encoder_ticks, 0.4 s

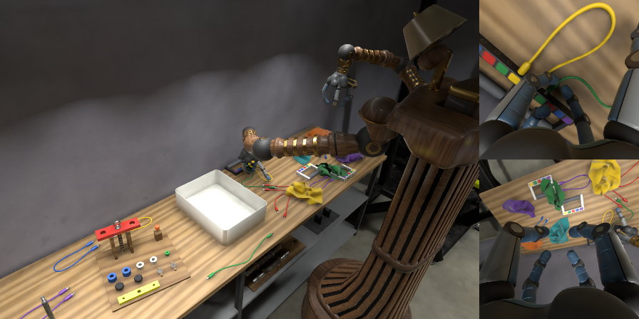R joints 42 102 -71 118 106 -103 41, 561 -130 484, 5 -6 -100, 79 61 1, 60, tips 0 -40 179, 40 0 179, 0 39 179, -39 0 179. L joints 40 73 -103 70 84 -66 41, 790 248 20, 3 -16 -99, -99 -14 0, 163, tips 0 149 155, 16 1 179, 0 -34 132, -18 1 179. Torso joints 398. Base. Camera -480 1331 1170, 66 -52 -54, -59 -81 5
2529,3205,1237,3394,3249,876,2516,60,0,-40,179,40,0,179,0,39,179,-39,0,179,2498,2875,880,2849,3005,1293,2509,163,0,149,155,16,1,179,0,-34,132,-18,1,179,398,0,0,2048

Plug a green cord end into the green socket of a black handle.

2529,3206,1237,3394,3249,876,2517,60,0,-40,178,40,0,179,0,39,178,-40,0,179,2434,2903,842,2819,2978,1254,2567,164,0,149,154,20,0,180,0,-34,132,-23,0,180,398,0,0,2048
